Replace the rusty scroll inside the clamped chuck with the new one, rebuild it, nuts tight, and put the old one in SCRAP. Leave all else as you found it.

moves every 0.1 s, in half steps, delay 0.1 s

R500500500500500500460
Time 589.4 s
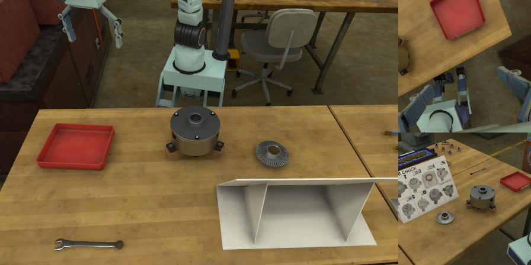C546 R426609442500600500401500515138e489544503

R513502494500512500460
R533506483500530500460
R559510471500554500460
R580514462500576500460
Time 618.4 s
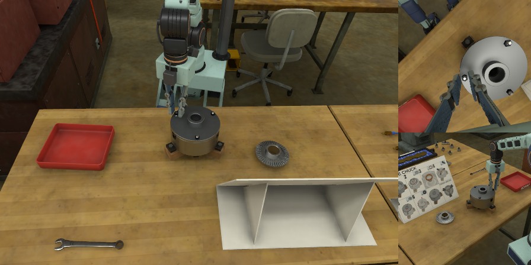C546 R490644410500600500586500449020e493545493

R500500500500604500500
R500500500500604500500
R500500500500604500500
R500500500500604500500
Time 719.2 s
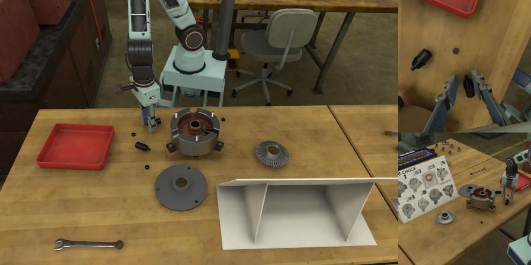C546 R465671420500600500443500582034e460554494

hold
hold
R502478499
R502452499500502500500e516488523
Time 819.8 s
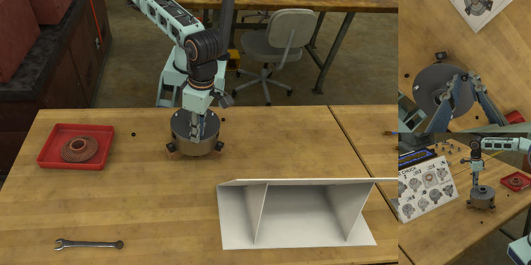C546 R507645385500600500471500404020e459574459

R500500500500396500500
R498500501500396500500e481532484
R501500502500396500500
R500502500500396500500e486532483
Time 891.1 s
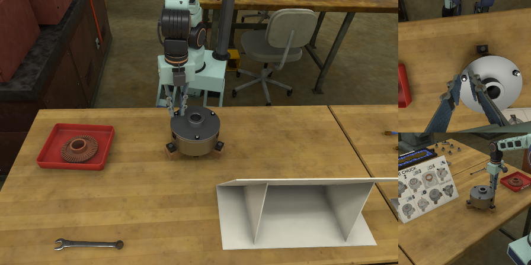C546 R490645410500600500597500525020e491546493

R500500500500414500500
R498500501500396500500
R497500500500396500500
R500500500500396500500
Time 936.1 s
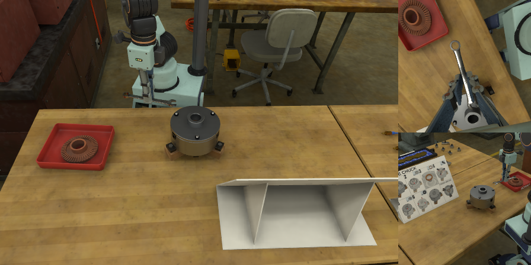C546 R469631412499600500513500599012e431552490

R564482418501430502500e571472422
R566494413498430501500e586474425
R553500429497444500500e584480450
R537500451496460498500e569486473
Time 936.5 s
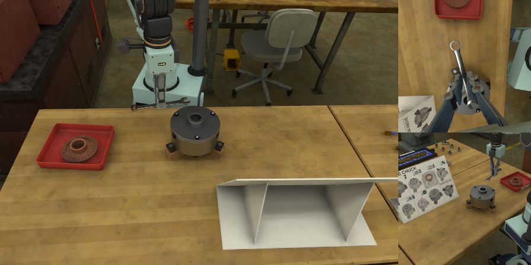C546 R481626396498600501465498594012e445546474

R527500461497468497500e556492479
R526500463499472498500
R527498461497472500500
R535498452497464500500
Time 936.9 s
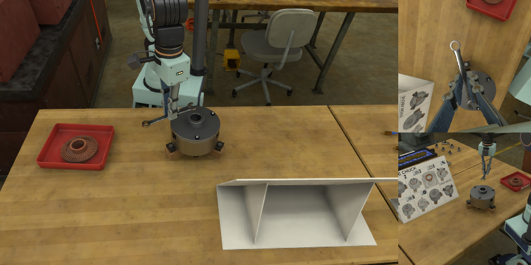C546 R488626387499600500442499581012e458544468

R542500441499454498500
R550504435500448500500
R553516429500442500500
R555532428497436500500
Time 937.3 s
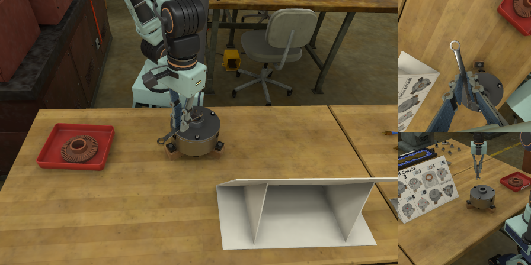C546 R497626375499600500419499559012e450551449

R543558443497440500500
R530576464497448500500
R513570484499468498500e484530466
R505554496499486498500e483518483
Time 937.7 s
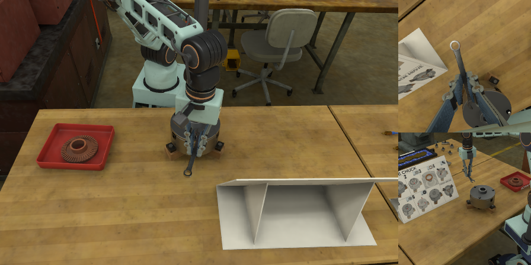C546 R507640362499600499401499515012e449563428

R498526501
R498508501
hold
hold
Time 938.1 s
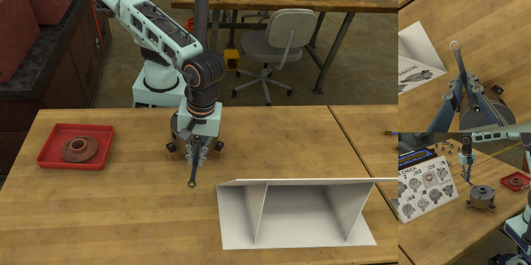C546 R506645362499600499401500512012e448564427

R501498502499498498500
R504498505499496498500
R505498506500496500500
R502500506
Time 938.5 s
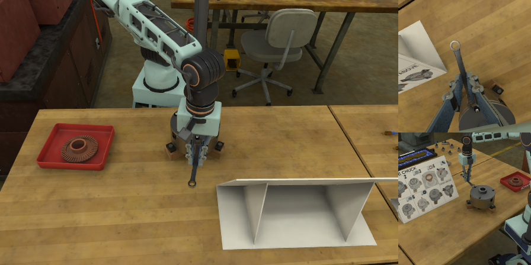C546 R507645362500600498401500511012e447564427

R501500504
R500500506
R499500508
R499500511
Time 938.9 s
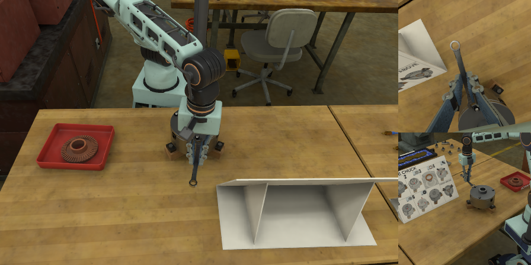C546 R507645363500600498401500510012e447563428

R499500514
R497500518
R498502523
R502498490497500500500
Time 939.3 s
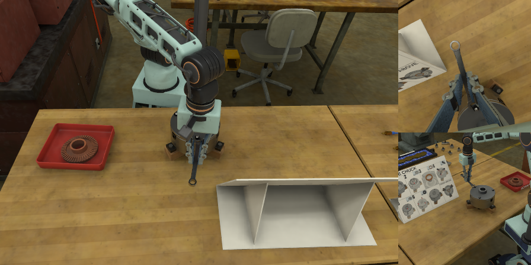C546 R506645364500600498400500510012e447562429

hold
hold
R501498502500502500500
hold
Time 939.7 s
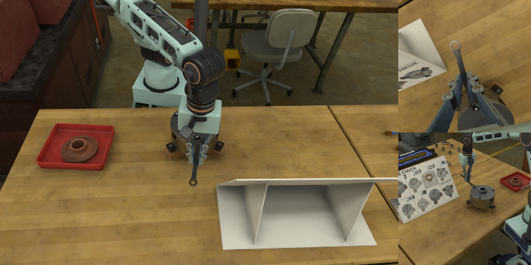C546 R507645363500600498400500509012e447563429

hold
R503500500502500499500
hold
R504500502
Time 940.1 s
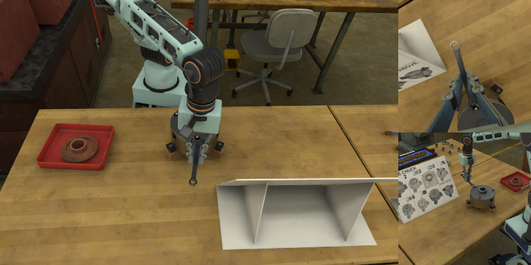C546 R507645363500600498400500509012e448563429

R504498505
hold
R502500506
R502500509
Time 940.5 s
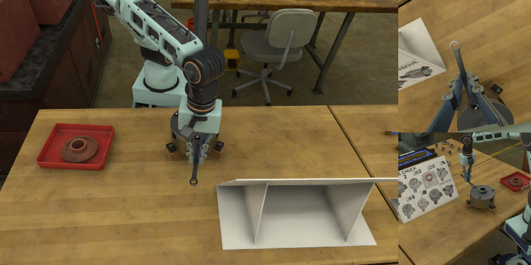C546 R507645363500600498400500509012e448563429

R502500512
R500498513
R499500511
R498502510
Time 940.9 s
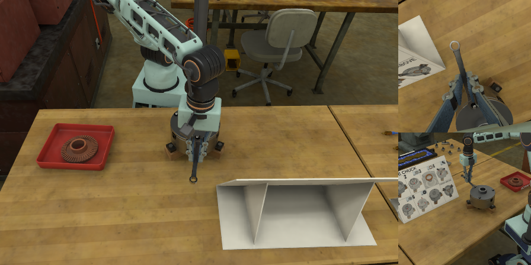C546 R507645365500600498400500509012e447562430

hold
hold
R501500504
Re488512489
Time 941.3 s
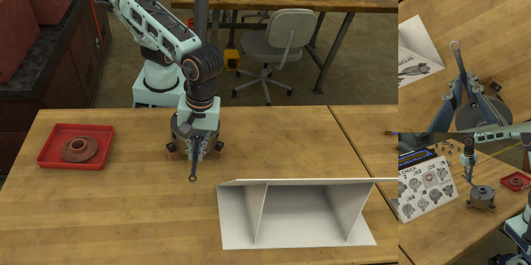C546 R506645366500600498400500509012e447561431

Re476524478
Re470532473
Re470536470
R498502504503504500500e474532475
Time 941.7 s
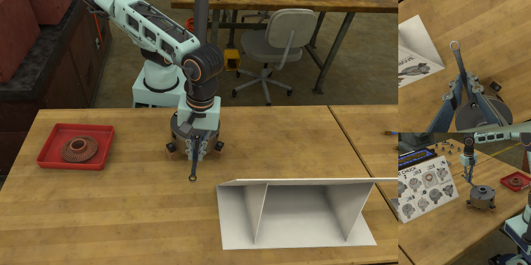C546 R506645366500600498400500509012e443565428

R488500505503516500500e481514493
R480500507502530499500e489492515
R474500509500538500500
R473500512501538502500
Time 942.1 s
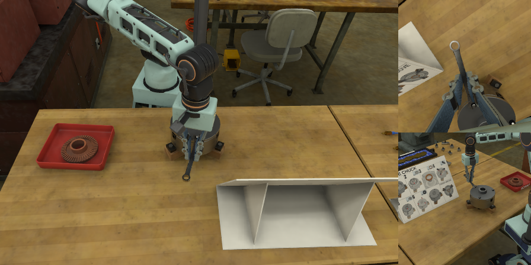C546 R503645366501600498404501527012e438567428

R473500515501540502500
R473498515501540502500
R473500518503540503500e499484524
R475500521503538503500
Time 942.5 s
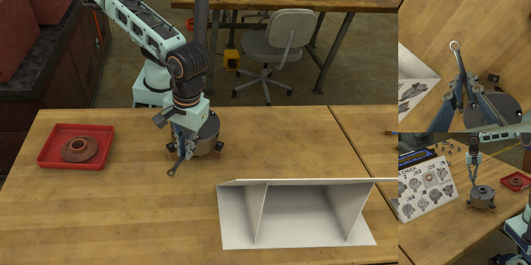C546 R498645369500600498415501553012e438563434

R475500523503540503500
R477500525503540503500
R478500526504538502500
R479500528504538502500e504482530
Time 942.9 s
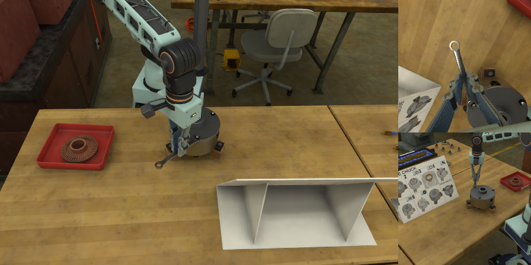C546 R494645371500600498431502572012e439559439

R480500532504540502500e506482532
R481500534504540502500e510480534
R484500534504540502500e514480532
R487498537504540502500e517480536
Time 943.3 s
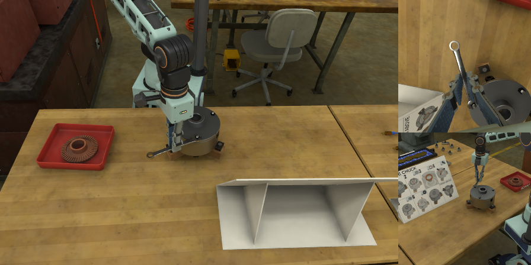C546 R491645376499600497453502588012e440555446

R488498539506540500500
R491498542506540500500
R494498542506540500500
R496498542506540500500
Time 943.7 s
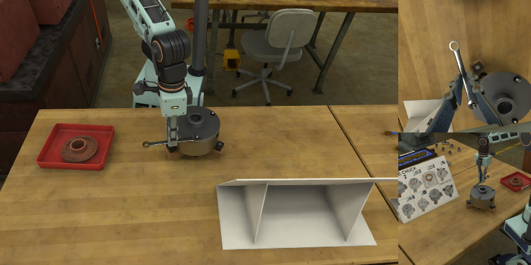C546 R488645381499600497483503599012e446549456

R499498543506540500500e529484531
R503498544506540500500e529484531
R506498545507542499500
R509498545507542499500
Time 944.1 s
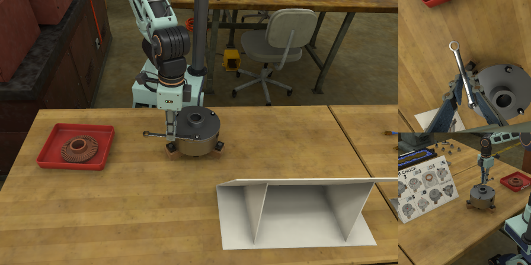C546 R488645387498600497511503599012e453546464

R512500545507542499500e537490532
R515500545506538498500e525494526
R514500535506526498500
hold
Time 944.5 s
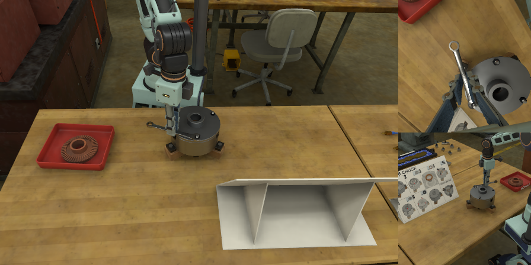C546 R489645391498600497533503594013e459544469

hold
hold
R509500514506498498500
R504498505506492498500
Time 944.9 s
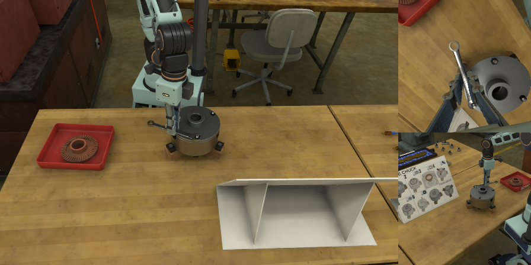C546 R489645391498600498533503594012e460544469

R502498496506486498500
R499500490504484499500
R496500493502488499500
R492500496
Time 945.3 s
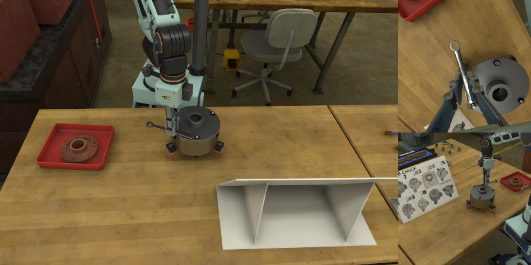C546 R488645390498600501526500597012e456545465

R483500499
R480496498
R487476500500498500500
R495450497500492500500
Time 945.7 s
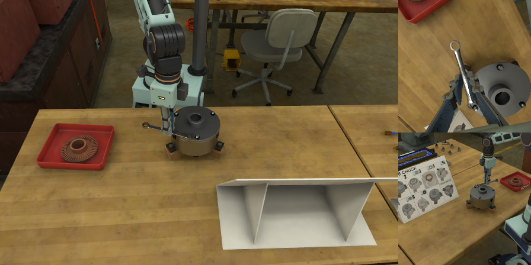C546 R485644389499600501525500597012e455545466

R490426485500468500500
R480412467502440499500e447514477
R463420440503418500500e413532437
R449442415503404500500e405550402
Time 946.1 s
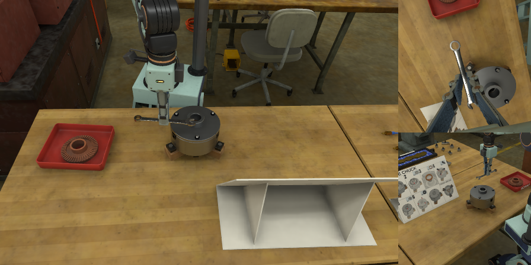C546 R482627384499600500493500600012e452546467

R442468400503398500500e416564388
R440486394500398500500e435572388
R438498392500396500500e453576391
R437506391500396500500e472578395
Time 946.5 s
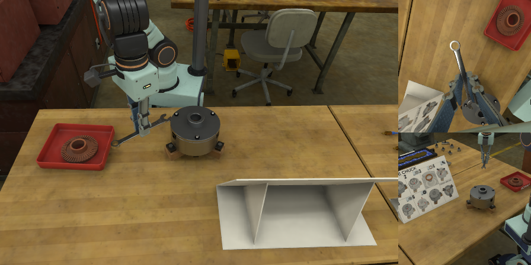C546 R468620360500600501420500561012e432563439

R440516391498398501500e490580401
R441526393498398501500e507578408
R442538397498398501500e519576414
R445550400497396503500e530576417
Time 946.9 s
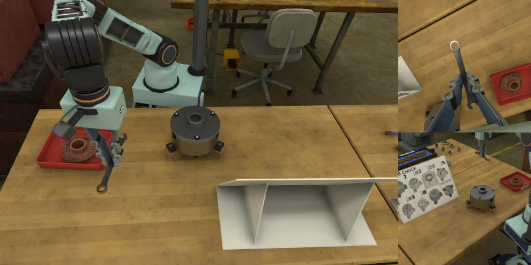C546 R454625337501600501401501488012e432580418

R453568409497396503500e535574429
R457582418497396503500e537572435
R465598433497398503500e524568448
R472610445497398503500e510564463
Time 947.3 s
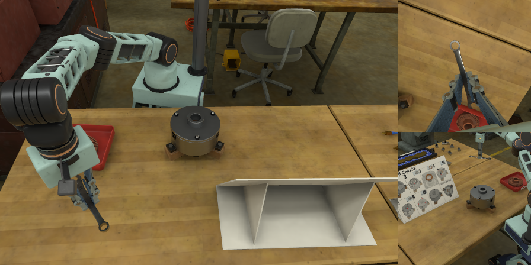C546 R445641321501600501437501423012e439596404

R481616461497402503500e489558478
R488616473498408501500e477556488
R494602484498436501500e471546496
R501580492498466501500
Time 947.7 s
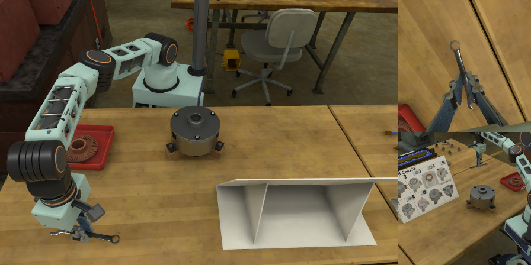C546 R441663315501600501490501400012e437606401

R502554499
R500530500
R500512500
hold
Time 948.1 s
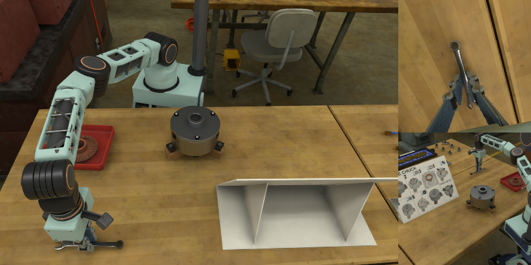C546 R441673314500600500500500400012e433611401

hold
hold
R500502500500498500515
hold
R500502500
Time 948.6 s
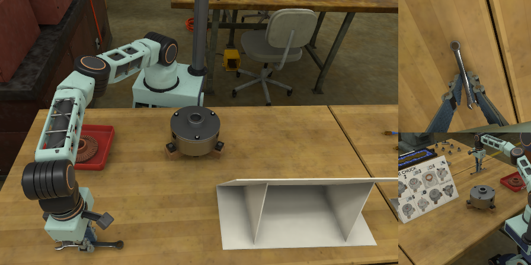C546 R441673314500600500500500400019e433611402

hold
hold
hold
R501480502
R500454503
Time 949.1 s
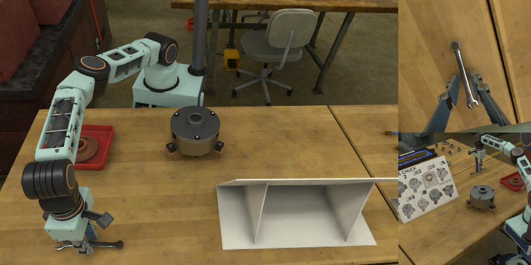C546 R441671314500600500500500400028e433610402

R501426507
R502412512
R503404519
R505404527500502500540e506460513
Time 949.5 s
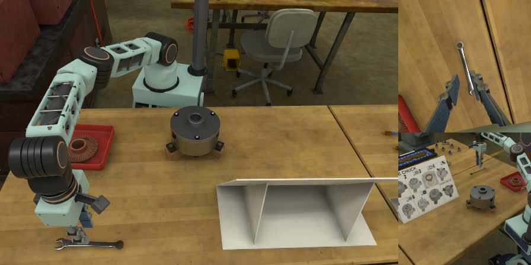C546 R442656316500600500500500400028e436604402

R505410537502502499540e494458524
R507416546502500499540e483454530
R509420555500500500540
R512426563500500500540e472438550
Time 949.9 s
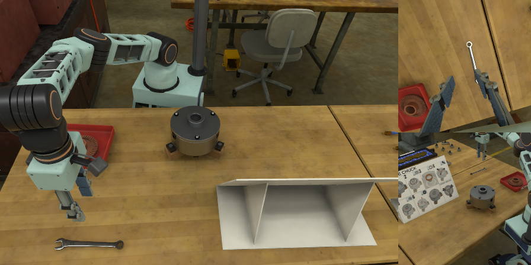C546 R443636325500600499500499400057e434594407

R510434570502500499540e474436559
R511444572502500499540e478436561
R509460560502500499540e484450553
R508476543502500499531e490468537
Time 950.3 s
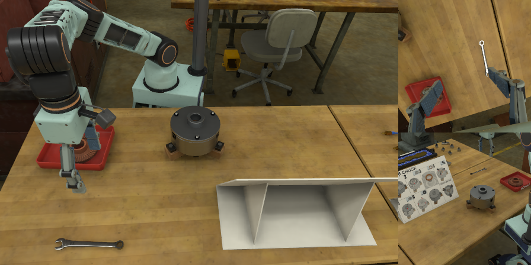C546 R446622341500600499500499400121e427578424

R504490523e493486516
hold
hold
hold
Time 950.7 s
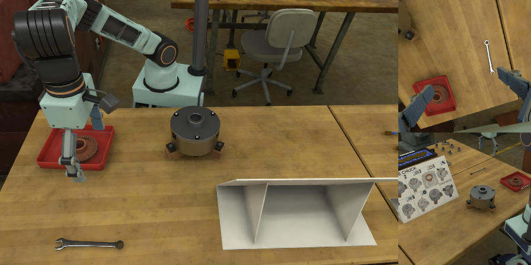C546 R446621344500600499500499400138e426576426

hold
hold
hold
R499500498
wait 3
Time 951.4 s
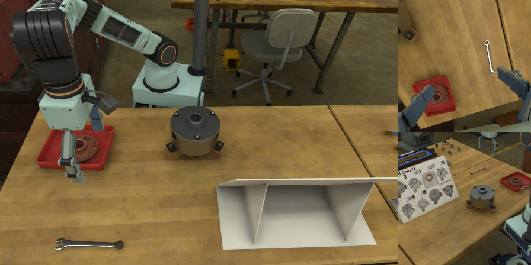C546 R446621344500600500500500400138e426576426

hold
hold
hold
hold
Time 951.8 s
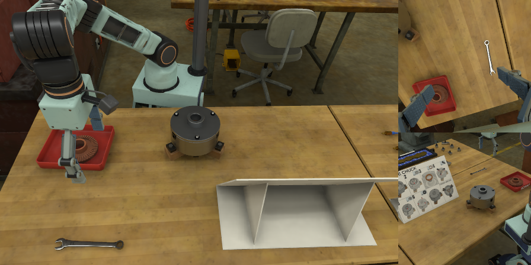C546 R446621344500600500500500400138e426576426

hold
hold
hold
hold
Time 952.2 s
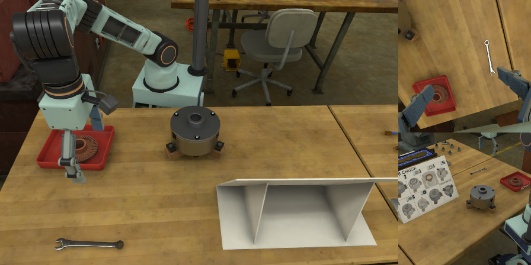C546 R446621344500600500500500400138e426576426

done
